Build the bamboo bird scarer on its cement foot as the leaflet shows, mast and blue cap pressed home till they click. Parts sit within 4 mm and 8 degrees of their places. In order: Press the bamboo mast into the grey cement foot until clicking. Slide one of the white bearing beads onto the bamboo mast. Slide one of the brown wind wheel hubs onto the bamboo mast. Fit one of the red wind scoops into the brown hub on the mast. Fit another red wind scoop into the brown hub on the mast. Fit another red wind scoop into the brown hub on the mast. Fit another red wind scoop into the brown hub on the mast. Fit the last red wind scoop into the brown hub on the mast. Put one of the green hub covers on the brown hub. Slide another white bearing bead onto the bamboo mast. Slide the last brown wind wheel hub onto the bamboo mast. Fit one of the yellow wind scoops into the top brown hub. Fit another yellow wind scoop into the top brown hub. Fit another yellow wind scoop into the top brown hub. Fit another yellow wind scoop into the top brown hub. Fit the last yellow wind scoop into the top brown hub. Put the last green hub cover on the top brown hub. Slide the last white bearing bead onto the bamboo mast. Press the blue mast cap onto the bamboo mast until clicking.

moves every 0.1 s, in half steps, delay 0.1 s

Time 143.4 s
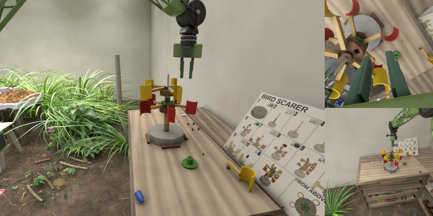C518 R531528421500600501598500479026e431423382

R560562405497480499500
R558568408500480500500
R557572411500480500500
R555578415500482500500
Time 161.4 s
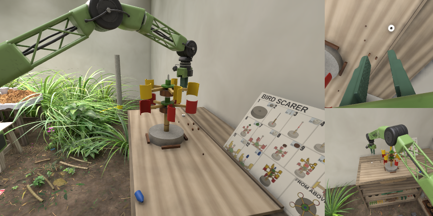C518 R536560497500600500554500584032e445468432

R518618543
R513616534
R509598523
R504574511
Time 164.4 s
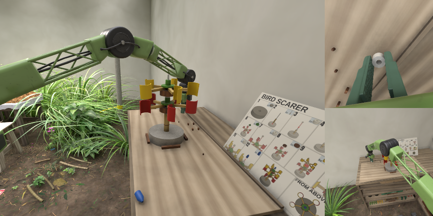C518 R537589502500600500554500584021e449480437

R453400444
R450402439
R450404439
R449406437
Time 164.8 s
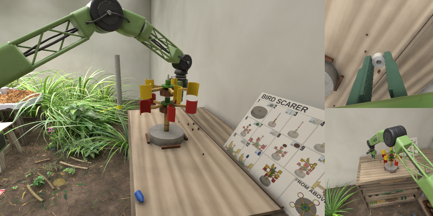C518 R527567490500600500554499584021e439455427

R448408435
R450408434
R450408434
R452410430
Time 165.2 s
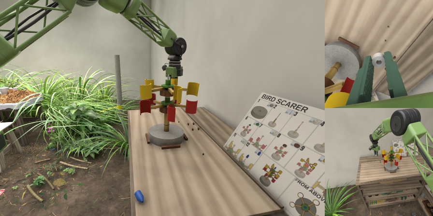C518 R516548477500600500554499584021e427434415

R457410426
R463414420
R467418415
R479428405
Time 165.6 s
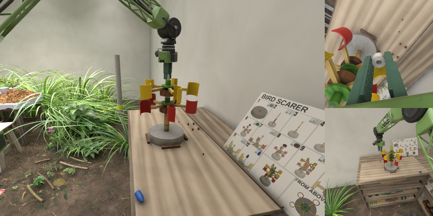C518 R507529460500600500554499584021e415418402

R493440397498502501500
R509460393
R519480398
R519504426
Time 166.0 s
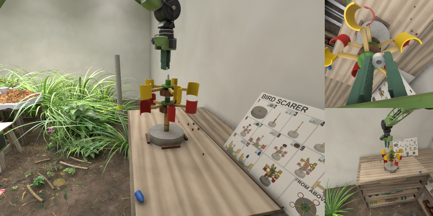C518 R506517438500600500554500584021e411411388

R511518459
R505516485
hold
hold
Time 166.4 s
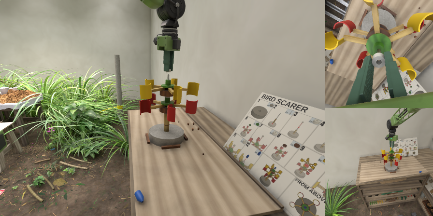C518 R509520430500600500554500584021e412411386

hold
R498512501502500499500
R498522501
R500528500
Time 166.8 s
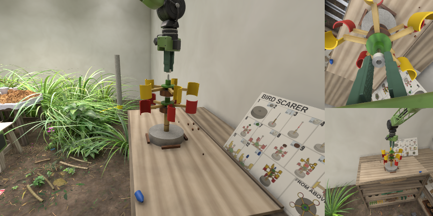C518 R508521430500600500554500584021e413411386

R500528500
R500528500
R500524500
R500516500
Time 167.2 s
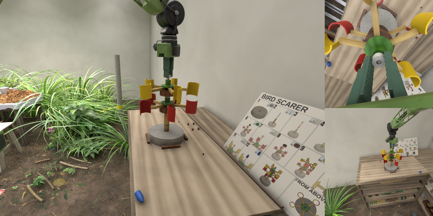C518 R509527430500600500554499584021e415412387

hold
hold
R500500500500500500512
hold
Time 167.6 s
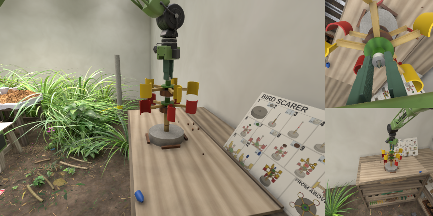C518 R509528430500600500554499584021e415413387

hold
hold
R500496500
R500480500
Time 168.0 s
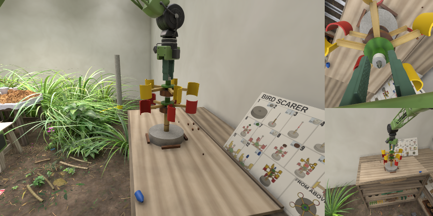C518 R509528430500600500554499584033e415412387

R498460497
R489444477
R480442454
R470482432
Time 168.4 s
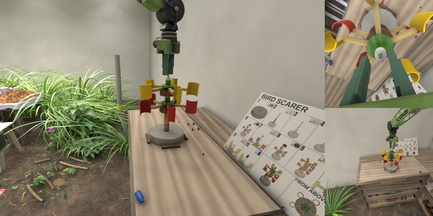C518 R507520427500600500554499584033e409408382

R465538423500500500497
R468578429
R472594440
R476602447
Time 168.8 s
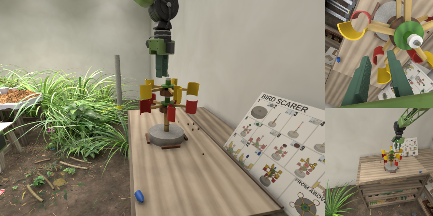C518 R500528412501600501554499584030e408405376

R476602447
R472592444
R474580443
R477558453
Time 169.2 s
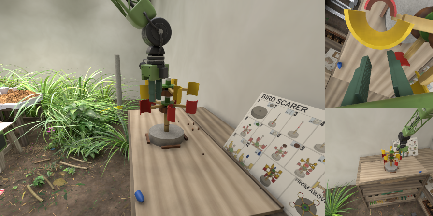C518 R495549400501600501554499584030e413408373

R485536467
R493516483
hold
hold
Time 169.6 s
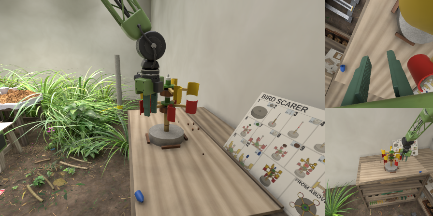C518 R492556394501600501554499584030e415409372

hold
B500500495
B500500482
B500500464
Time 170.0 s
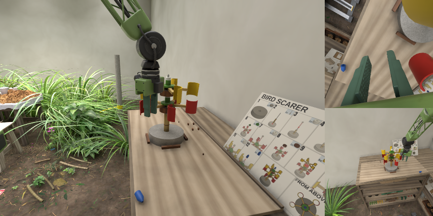C518 R493556390501600500556499583030e416409369

B500500449
B500500441
B500500441
B500500448
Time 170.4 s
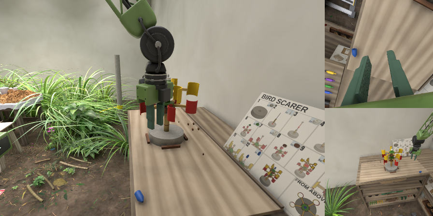C518 R499556360501600501569499573030e419409351

B500500462
B500500480
hold
hold
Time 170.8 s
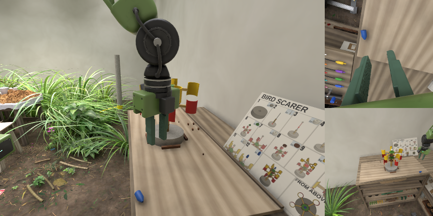C518 R500556345501600501574499567030e420409343

hold
hold
R494518494504500502500
R487538486508502507500
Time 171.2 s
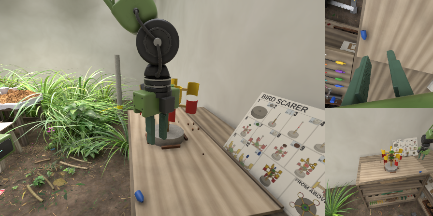C518 R499557346500600501574499568030e420409343

R482560481522508515500
R475570480537512524500
R470578480548514535500
R471574487555516539500
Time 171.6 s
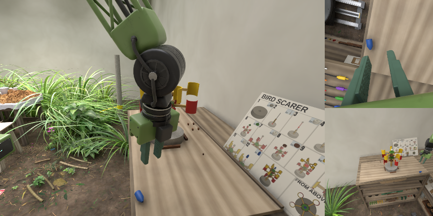C518 R494572342484595525579497561030e433420331

R472568491555516542500
R473564493551514540500
R480552498535508528500
R487540501519504517500
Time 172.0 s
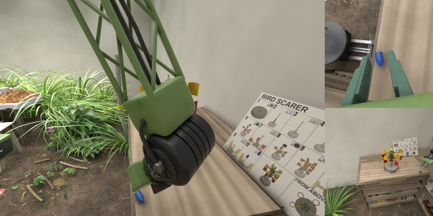C518 R489585340465574557585499552030e451439315

R492520507508502507500
hold
hold
hold
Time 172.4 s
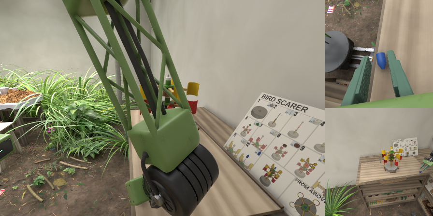C518 R488588341464571561586500552030e454443314

R496520505
R491538512
R491546517
R492538514
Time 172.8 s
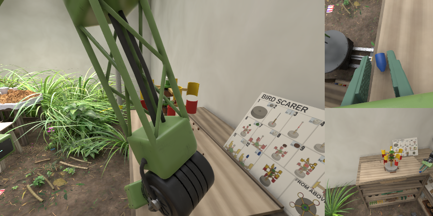C518 R486594343464571561586500552030e457446315

R495522507
R499508503
hold
R500500500500502500470
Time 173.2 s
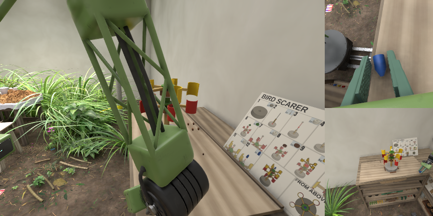C518 R486597344464571561586500552030e459448315

hold
R500500500500500500500
hold
hold
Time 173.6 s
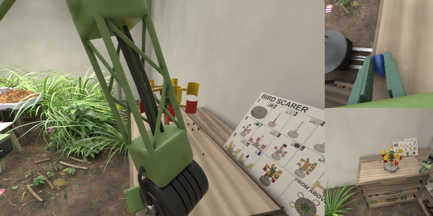C518 R486597344464571561586500551019e459448315

hold
hold
hold
R501478502
R501452506498504504500
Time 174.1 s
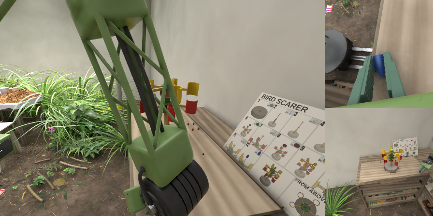C518 R486596344464571561586500551018e458447315

R505426529487514517500
R512416553477526532500
R516416567471532538500
R516422567470534536500
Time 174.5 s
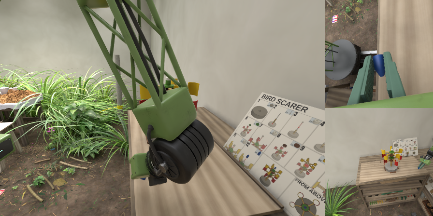C518 R488579353460572556591523535018e450436325

R515428570470536536500
R515428570468538537500
R515430570467538538500
R516432572466538536500
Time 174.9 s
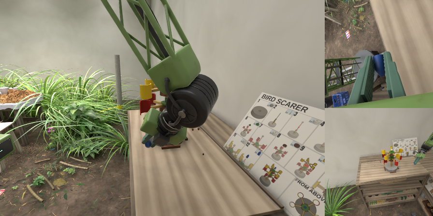C518 R492563368455574550585552501018e444429338

R517432573463538536500
R517432573463538536500
R517432573462538534500
R517434573461540532500
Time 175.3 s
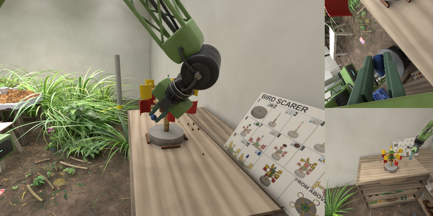C518 R495548384449575543565566462018e440426350

R517434573461540532500
R517434573460540530500
R517436573458540531500
R516438574457540530500
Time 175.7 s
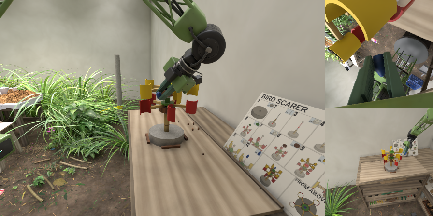C518 R499534400443574535534560427018e439425361

R517440573456540528500
R517442573456540528500
R517446573455540526500
R518450575454540525500
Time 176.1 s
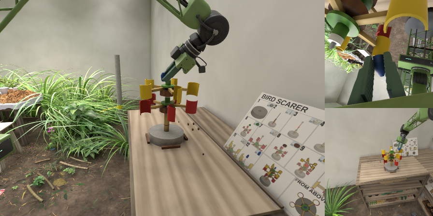C518 R503521415438573528499535406018e440428371

R518458578452540526500
R519474572456538523500
R513502550470526515500
R505522525483514507500
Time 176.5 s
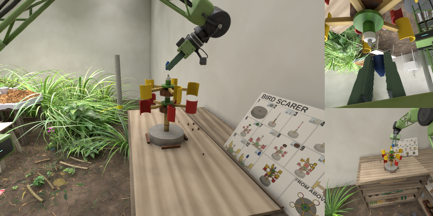C518 R506516430433571522472503404018e444435381

R502520508
R501508502498502501500
hold
hold
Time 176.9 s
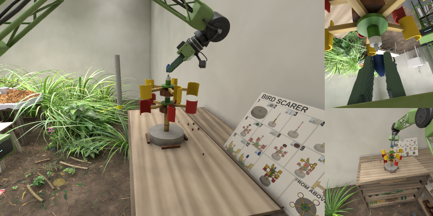C518 R506518431433571522469500405018e445437382

hold
R500504500
R500514500
R500524500
R500528500
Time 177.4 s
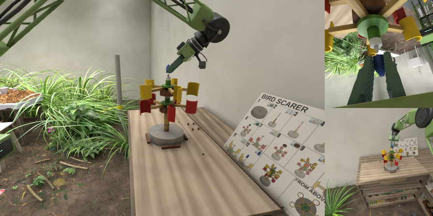C518 R506520431433571522469500405018e446438382

R500524500
R500520500
R500520500
hold
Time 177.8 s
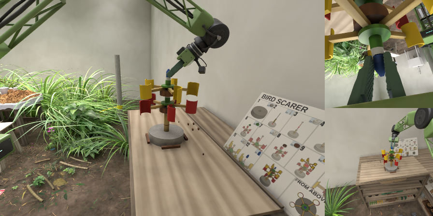C518 R507523431433570522469500405018e447439382

hold
R498508501
R498498501
R497496499
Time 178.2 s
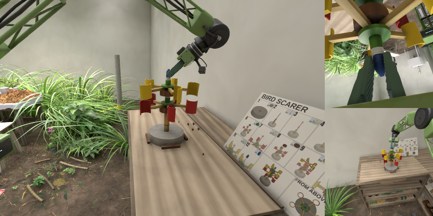C518 R507523431432570522469500405018e447439382

hold
hold
R500496500500500500512
hold
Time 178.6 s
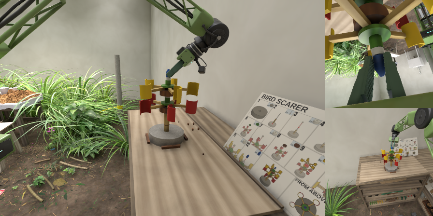C518 R507523431433571522469500405018e446438382

hold
hold
hold
hold
R505492497
